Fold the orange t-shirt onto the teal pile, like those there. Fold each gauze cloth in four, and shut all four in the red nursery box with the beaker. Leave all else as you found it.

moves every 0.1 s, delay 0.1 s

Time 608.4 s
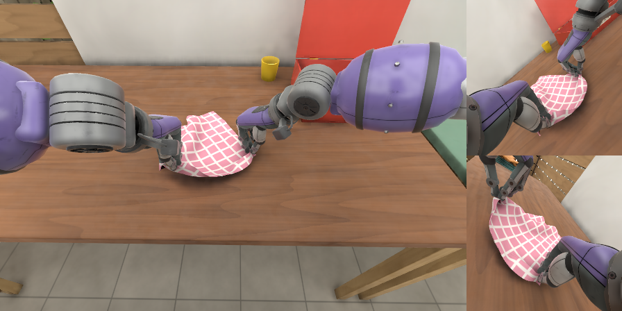C549 R510600344500600500423500564000t514539625i521552626m504550626r487547622e588528291 L469586321500600500484500401000t514462625i520450626m503451626r488453622e393526274 E500549

R501490498500503500500
R502489497500503500500
R502488497500503500500
R502489498500502500500
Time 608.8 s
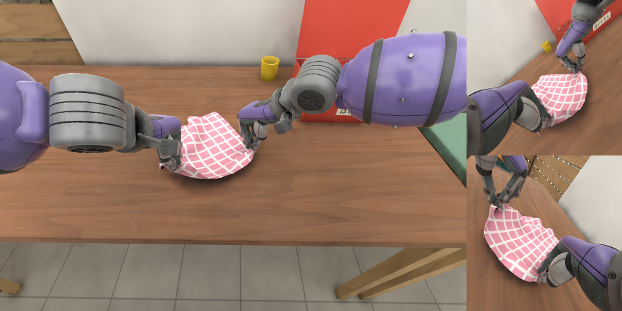C549 R510596343500600500425500567000t514539625i521552626m504550626r487547622e589525290 L469586321500600500484500401000t514462625i520450626m503451626r488453622e393526274 E500549

R501492499500502500500
hold
R500499499
hold
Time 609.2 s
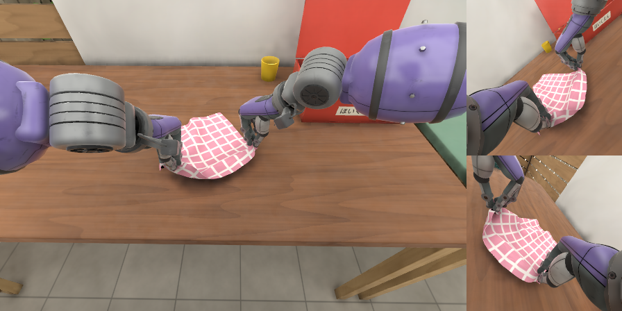C549 R511592343500600500427500569000t514539625i521552626m504550626r487547622e590524289 L469586321500600500484500401000t514462625i520450626m503451626r488453622e393526274 E500549

R500500500
hold
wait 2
R501497499 L500498501
R503494498500501500500 L500496502
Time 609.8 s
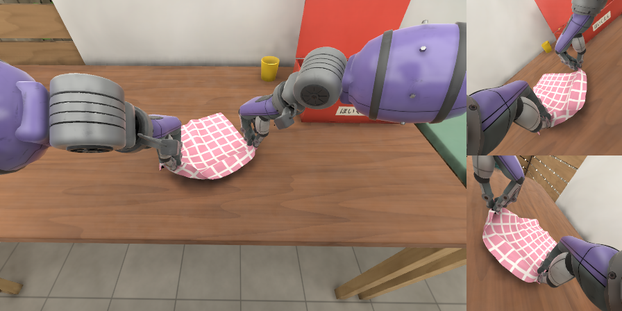C549 R511592343500600500427500569000t514539625i521552626m504550626r487547622e591524289 L469586321500600500484500401000t514462625i520450626m503451626r488453622e393526274 E500549

R505489496500502500500 L500493503
R507486495500503500500 L500491504
R508483495500503500500 L500489504
R507483495500503500500e507489494 L500489504
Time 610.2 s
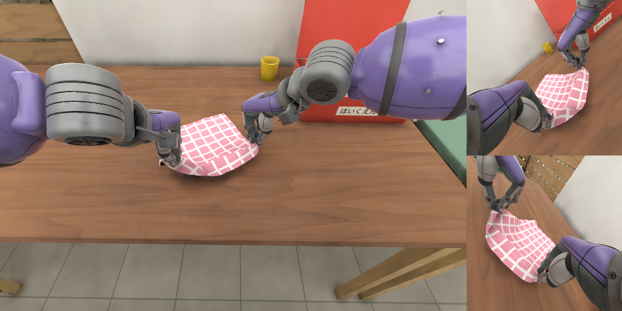C549 R513588341500600500429500570000t514539625i521552626m504550626r487547622e593522287 L469583322500600500484500401000t514462625i520450626m503451626r488453622e394525274 E500549

R507483494499503500500e507489494 L500488504
R506484494499503500500e506490493 L500488505
R506483495500503500500 L501487504500499500500
R507485495500504500500 L501488504
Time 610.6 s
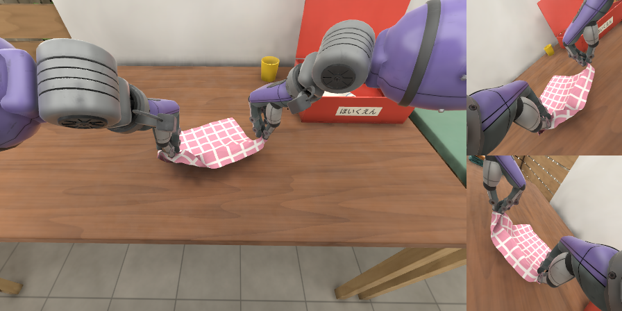C549 R516581339500600500432500573000t514539625i521552626m504550626r487547622e596518284 L469578324500600500484500401000t514462625i520450626m503451626r488453622e394523274 E500549

R506482496500504500500 L501486504
R506484495499504500500 L500487504
R506484495500504500500 L501487504
R506483495500504500500 L501487503
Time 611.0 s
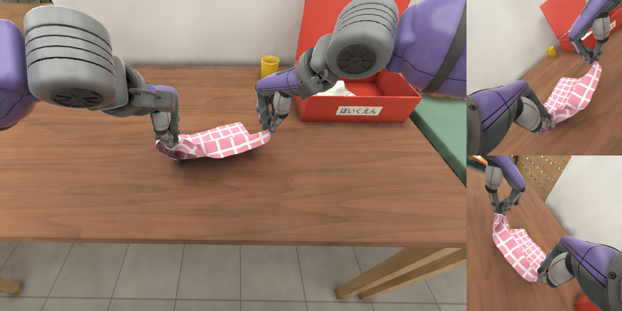C549 R518575337500600500436500577000t514539625i521552626m504550626r487547622e599514282 L470573325500600500485500401000t514462625i520450626m503451626r488453622e394520274 E500549

R506483495500504499500 L501486503500499500500
R505482495500505500500 L501485504e503490501
R506483495500505500500 L501484505
R506483495500505500500 L501484504
